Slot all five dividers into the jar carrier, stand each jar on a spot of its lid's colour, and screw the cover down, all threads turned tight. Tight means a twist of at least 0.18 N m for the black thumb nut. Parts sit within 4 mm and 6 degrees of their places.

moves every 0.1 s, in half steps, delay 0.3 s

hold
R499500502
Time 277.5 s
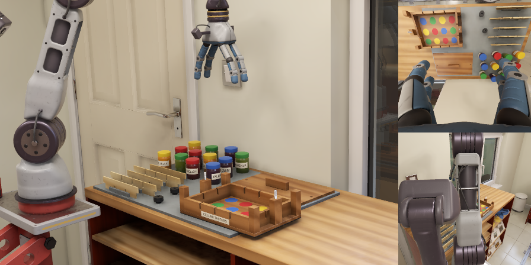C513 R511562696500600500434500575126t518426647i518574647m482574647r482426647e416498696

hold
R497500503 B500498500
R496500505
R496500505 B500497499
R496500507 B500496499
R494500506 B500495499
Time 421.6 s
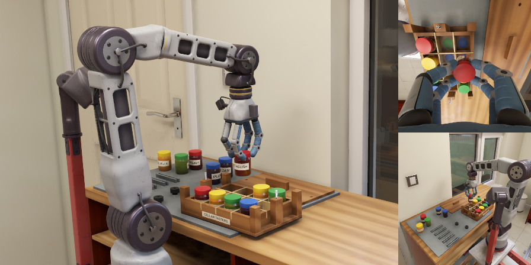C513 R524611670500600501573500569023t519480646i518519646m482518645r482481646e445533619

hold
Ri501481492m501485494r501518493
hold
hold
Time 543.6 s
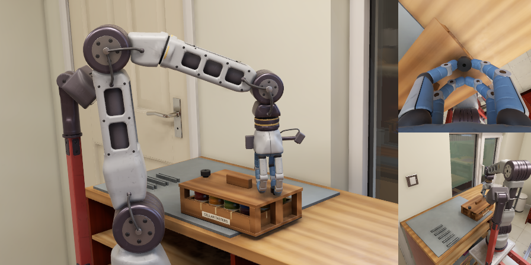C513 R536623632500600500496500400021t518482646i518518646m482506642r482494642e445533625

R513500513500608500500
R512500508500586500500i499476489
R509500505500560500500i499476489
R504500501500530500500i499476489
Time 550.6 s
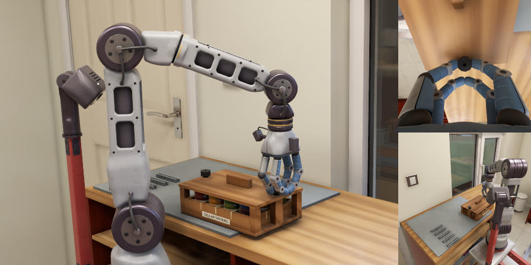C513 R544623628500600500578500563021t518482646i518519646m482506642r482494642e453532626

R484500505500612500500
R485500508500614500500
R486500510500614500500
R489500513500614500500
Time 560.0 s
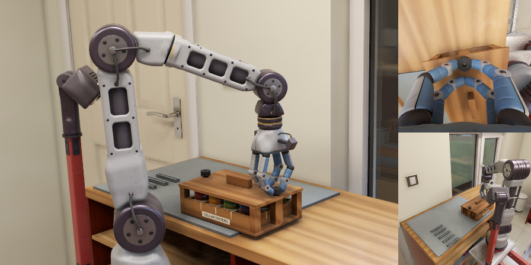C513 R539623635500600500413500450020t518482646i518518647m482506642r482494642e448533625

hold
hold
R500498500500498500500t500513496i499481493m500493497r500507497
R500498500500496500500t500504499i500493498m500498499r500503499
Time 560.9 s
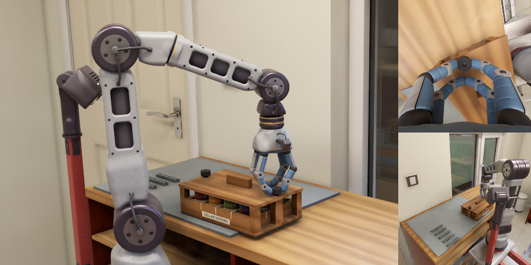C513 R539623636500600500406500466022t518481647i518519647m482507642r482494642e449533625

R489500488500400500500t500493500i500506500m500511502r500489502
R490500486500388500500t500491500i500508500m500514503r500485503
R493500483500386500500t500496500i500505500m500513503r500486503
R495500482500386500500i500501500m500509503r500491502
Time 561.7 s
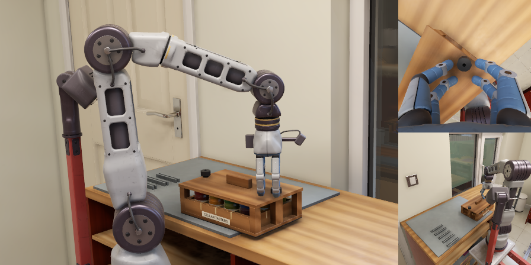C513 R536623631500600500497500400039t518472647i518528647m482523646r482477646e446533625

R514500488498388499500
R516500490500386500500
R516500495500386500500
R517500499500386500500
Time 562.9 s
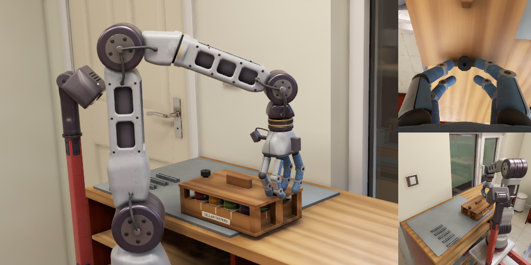C513 R545623629500600500561500579037t518473647i518527647m482526647r482474647e454532626

R497500516500392500500
R496500513500414500500
R495500509500442500500
R497500503500470500500
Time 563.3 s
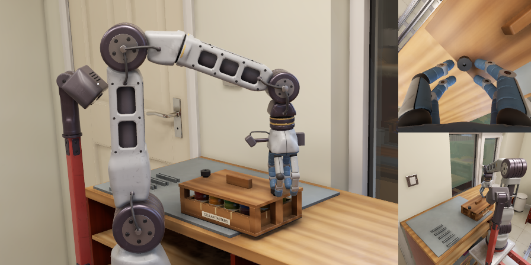C513 R545623632500600500492500600037t518473647i518527647m482526647r482474647e455532626

hold
R500500500
hold
Rt500502500i500498500m500498500r500502500
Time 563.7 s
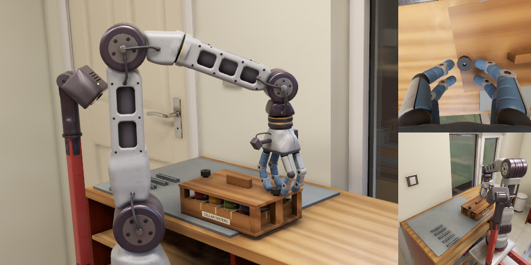C513 R545623634500600500440500580037t518473647i518527647m482526647r482474647e454532626

Rt500505500i500494500m500494500r500505500
R500500500500502500500t500508500i500491500m500491500r500509500
R500500500500504500500t500510500i500489500m500495500r500507500
R500500500500504500500t500505500i500494500m500494500r500505500
R500500500500504500500t500502500i500497499m500498500r500501500
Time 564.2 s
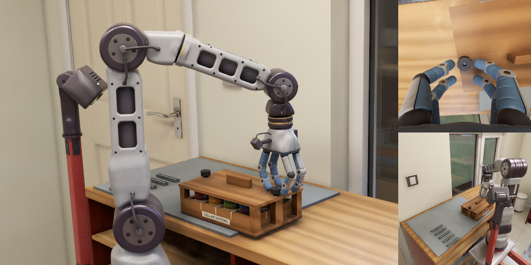C513 R545623634500600500439500579033t518476647i518525647m482524647r482476647e454532626

R501502498500508500500t500510496i500485494m500487495r500512495
R503502497500526500500t500519492i500473488m500477489r500523489
R504500493500550500500t500524488i500466482m500472484r500529484
R504500489500578500500m500481489r500519489
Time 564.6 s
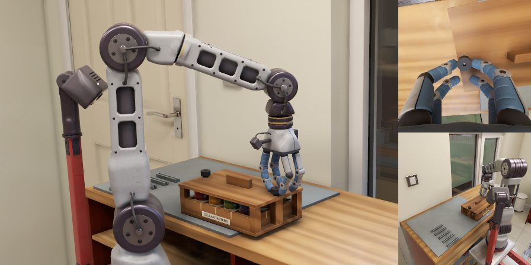C513 R545623634500600500441500581024t518480648i518520648m482517647r482483647e454532626

R503500484500600500500t500524489i500466483m500481490r500519490
R501498484500608500500
R497498482500610500500
R495500484500612500500
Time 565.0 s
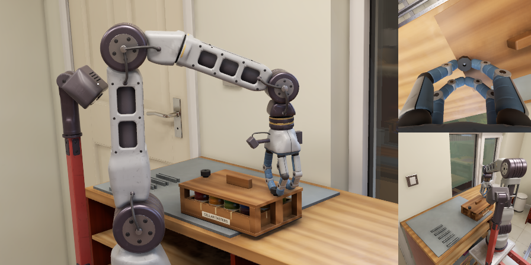C513 R545623633500600500473500596020t518482646i518518647m482505641r482495641e455532626

R490500484500612500500
R487498487500612500500
R486498491500612500500t501522490i500467484m500482491r500518491
R485500493500612500500
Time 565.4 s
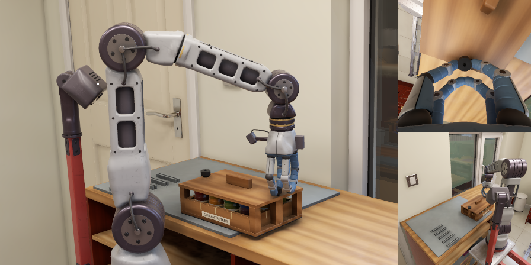C513 R545623629500600500551500586020t518482646i518518647m482505642r482495642e454532626

R482500496500612500500
R483500501500610500500i500469485m500483491r500517491
R484500505500610500500t500521491m500484491r500516491
R485498508500612500500i500470486m500485491
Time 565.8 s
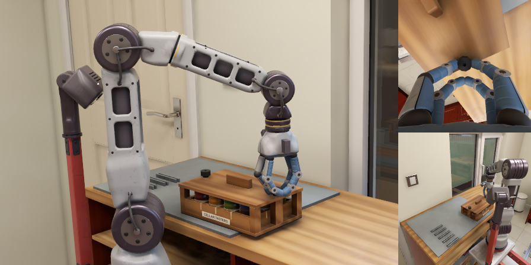C513 R542623627500600500598500521020t518482646i518518647m482505643r482495642e451533626

R486500510500612500500t500520492m500485492r500515492
R489500513501612498500i500471486
R491500514501610498500
R495500515502600501500i500472487m500486492r500514492
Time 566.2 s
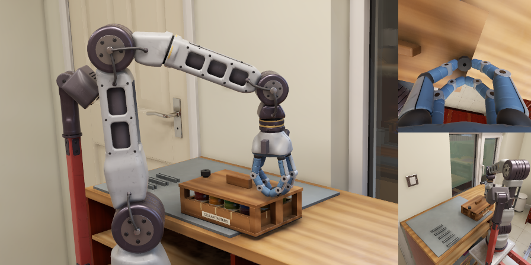C513 R538623628500600499582500443020t518482646i518518647m482505643r482495643e447533626

R498500514502586501500t501519492m500487493r500513493
R499500510500568500500i500473488
R500500506500552500500t501518493m500488494r500512494
R501500504500534500500i499474489
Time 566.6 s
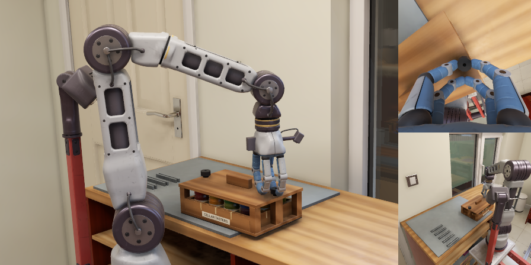C513 R536623630500600500526500403020t518482647i518518647m482505643r482495643e446533626

R501500503500520500500
R501500498500492500500
hold
hold
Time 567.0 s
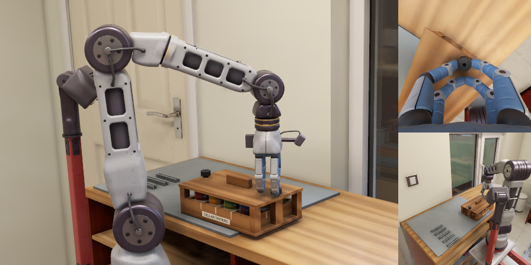C513 R536623632500600500479500402020t517482647i518518647m482505643r482494643e446533625

R500500500i499475489
Ri499475489
R500500500500508500500t502516493i498476490m500490495r500510495
R501500503500522500500i498477490
R503500505500534500500i498477490m500491495r500509495
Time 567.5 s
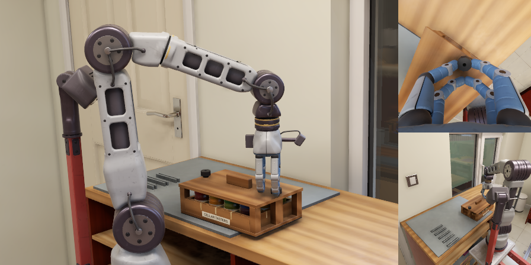C513 R536623632500600500483500402020t517482647i518518647m482505643r482494643e446533625

R503500505500538500500i498477490
R501500504500532500500i498477490
R501500503500518500500i498476490m500490495r500510495
Rt502518492i498475489m500489494r500511494
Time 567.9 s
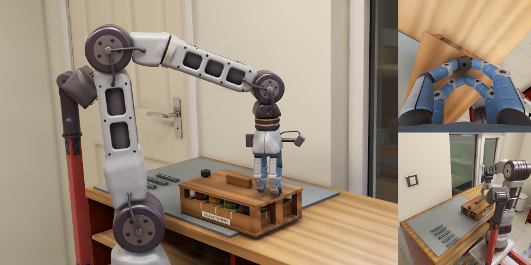C513 R537623633500600500470500405020t517482647i518518647m482505643r482494643e446533625

R500500500i498475489r500512494
Ri498475489
Rt501510496i499485495m500494497r500507497
R500498500t500501500i500498500m500499500r500501500
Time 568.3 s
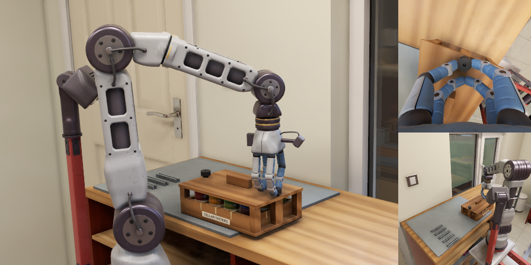C513 R537623633500600500457500410020t517482647i518518647m482505643r482494642e446533625

Rt500499500i500501500m500501500r500499500
R500498500
Rt500500499i500500499r500499499
Rt500499500i500500499m500501500r500499500
R500498500t500496499i500504499m500504500r500496500
R500496500t501492499i500508499m500514502r500487502
R500490500t501490500i500510500m500518503r500482503
R500478500t501490500i500511500m500520503r500481503
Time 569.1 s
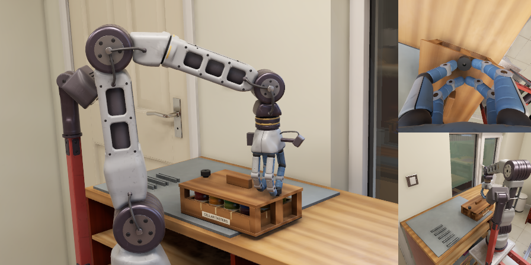C513 R537623633500600500456500410025t517480647i518521647m482507643r482492643e446533625

R500460500t501490500i500510500m500517502r500483502
R500436500t500492500i500509500m500513501r500487501
R498422499t500496500i500505500m500508500
R498422499r500495500
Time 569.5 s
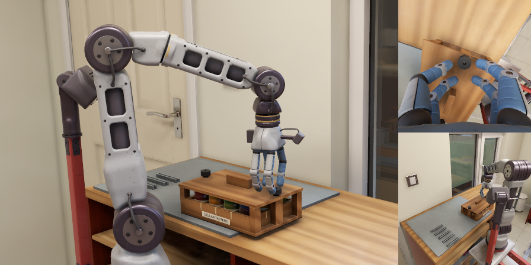C513 R537621633500600500456500410042t518471646i518529646m482521645r482479645e446533625

R500434500m500502500
R500448500
R500462500
R500474500
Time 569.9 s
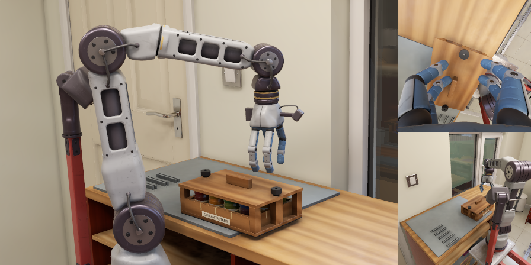C513 R537605633500600500456500410060t518462646i518538646m482537646r482463646e442533625

R500486500
hold
hold
hold
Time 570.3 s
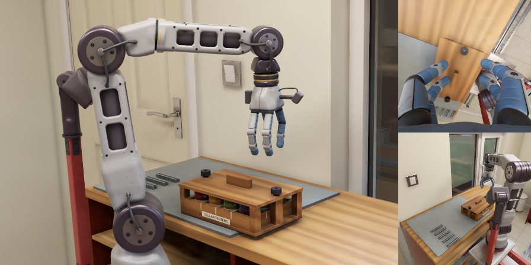C513 R537597633500600500456500410060t518462646i518538646m482537647r482462646e442533625

hold
hold
hold
hold
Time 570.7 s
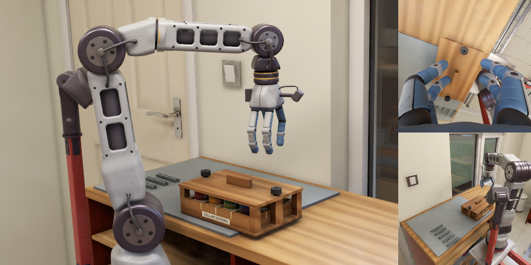C513 R537596633500600500456500410060t518462646i518538646m482538647r482462646e442533625

hold
hold
hold
hold
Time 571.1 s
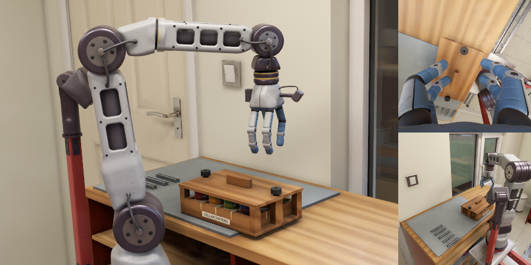C513 R537596633500600500456500410060t518462646i518538646m482538647r482462646e442533625

done
